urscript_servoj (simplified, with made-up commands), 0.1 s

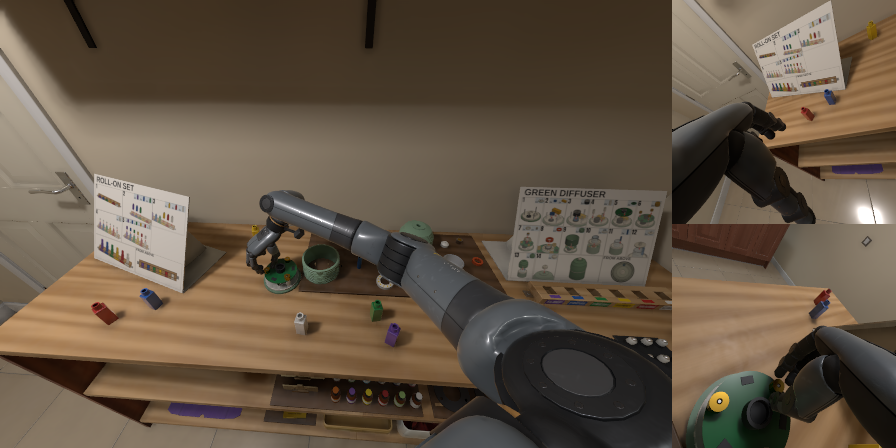R joints 60 28 -47 62 90 -72 -57, 655 -46 65, 0 -1 -100, 1 100 -1, 19, tips 17 30 124, 25 65 125, 6 64 125, -13 40 66. L joints -6 57 37 135 66 -99 20, 427 428 291, 0 1 -100, -100 0 0, 96, tips 17 13 122, 29 -106 123, 6 -107 125, -18 -107 121. Torso joints 704. Base. Head -25 38. Camera 128 -36 611, 71 -34 -62, -43 -90 0
right: servoj([1.0450, 0.4842, -0.8131, 1.0806, 1.5657, -1.2649, -0.9989])
right: rq_move(206)
right: set_thumb([0.017, 0.030, 0.124])
right: set_index([0.025, 0.065, 0.125])
right: set_middle([0.006, 0.064, 0.125])
right: set_ring([-0.013, 0.040, 0.066])
left: servoj([-0.1033, 0.9927, 0.6450, 2.3535, 1.1597, -1.7336, 0.3430])
left: rq_move(0)
left: set_thumb([0.017, 0.013, 0.122])
left: set_index([0.029, -0.106, 0.123])
left: set_middle([0.006, -0.107, 0.125])
left: set_ring([-0.018, -0.107, 0.121])
set_torso([0.704])
set_base([0.000, 0.000, 0.0000])
set_head([-0.4403, 0.6670])

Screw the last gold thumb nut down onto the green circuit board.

right: servoj([1.1303, 0.3908, -0.8019, 0.8559, 1.6376, -1.3915, -1.2748])
right: rq_move(204)
right: set_thumb([0.016, 0.028, 0.124])
left: servoj([-0.1036, 0.9923, 0.6474, 2.3558, 1.1615, -1.7356, 0.3440])
set_head([-0.4379, 0.6670])
